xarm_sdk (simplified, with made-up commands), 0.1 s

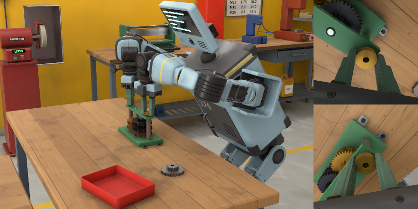R 477 -91 139, 0 0 -100, -65 -76 0, 30. L 481 93 140, 0 0 -100, -37 93 0, 30. Base. Camera 1207 1625 643, -43 -86 -27, -89 45 0
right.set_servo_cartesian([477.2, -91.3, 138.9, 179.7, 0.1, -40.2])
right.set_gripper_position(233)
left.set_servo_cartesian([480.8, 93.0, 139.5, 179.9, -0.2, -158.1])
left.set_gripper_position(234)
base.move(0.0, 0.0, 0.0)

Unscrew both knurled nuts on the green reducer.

right.set_servo_cartesian([480.5, -91.6, 138.8, 180.3, -0.3, -12.8])
right.set_gripper_position(0)
left.set_servo_cartesian([481.2, 91.6, 139.5, 179.8, 0.0, -131.2])
left.set_gripper_position(0)
base.move(0.1, 0.0, 0.0)
